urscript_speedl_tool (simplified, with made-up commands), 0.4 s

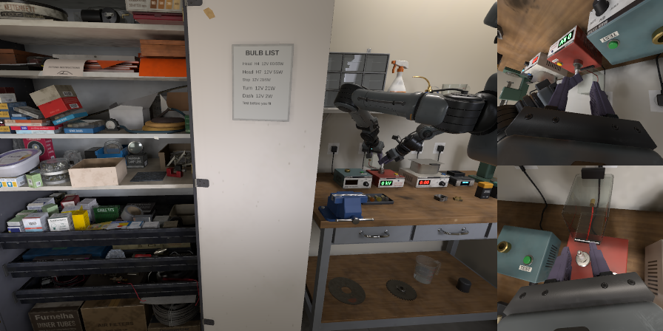R 816 412 1421, -29 71 64, 91 0 41, 36. L 716 354 1334, 51 70 50, -70 0 71, 40. Base. Camera 434, 0 30 95, 100 -1 0

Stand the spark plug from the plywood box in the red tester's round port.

right: speedl(in_tool([0.000, 0.001, -0.015, 0.00, 0.00, 0.00]), a=5)
right: rq_move(159)
left: speedl(in_tool([0.000, 0.000, 0.000, 0.00, 0.00, 0.00]), a=5)
left: rq_move(146)
set_base([0.000, 0.000, 0.000])
